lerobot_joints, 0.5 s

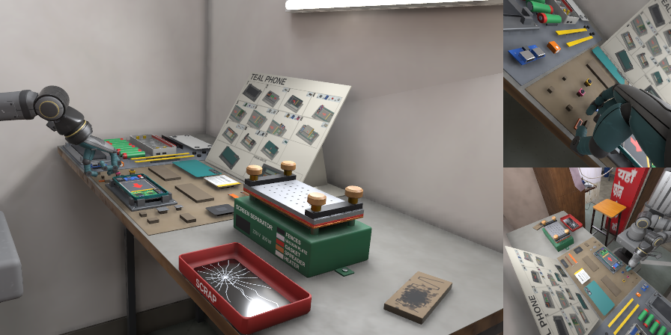R joints -112 83 -105 134 90 62 -28, 397 167 12, 0 0 -100, 100 0 0, 12, tips 14 22 91, 14 57 92, 5 37 62. Torso joints 398. Base. Camera 98 -946 353, 53 80 -26, 84 -54 4
{"j1.pos": -111.5, "j2.pos": 82.6, "j3.pos": -105.1, "j4.pos": 134.2, "j5.pos": 90.5, "j6.pos": 61.9, "j7.pos": -27.7, "grip.pos": 15, "thumb_x.pos": 14.0, "thumb_y.pos": 22.1, "thumb_z.pos": 90.7, "index_x.pos": 14.2, "index_y.pos": 56.6, "index_z.pos": 92.0, "middle_x.pos": 5.0, "middle_y.pos": 36.9, "middle_z.pos": 62.0, "t1.pos": 398.2, "forward.pos": 0.0, "left.pos": 0.0, "turn_left.pos": 0.0}

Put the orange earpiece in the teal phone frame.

{"j1.pos": -111.5, "j2.pos": 82.7, "j3.pos": -102.7, "j4.pos": 134.8, "j5.pos": 92.5, "j6.pos": 60.7, "j7.pos": -28.3, "grip.pos": 15, "thumb_x.pos": 14.1, "thumb_y.pos": 21.5, "thumb_z.pos": 91.1, "index_x.pos": 14.2, "index_y.pos": 56.3, "index_z.pos": 91.9, "middle_x.pos": 4.7, "middle_y.pos": 37.1, "middle_z.pos": 62.1, "t1.pos": 398.2, "forward.pos": 0.0, "left.pos": -0.1, "turn_left.pos": 0.0}
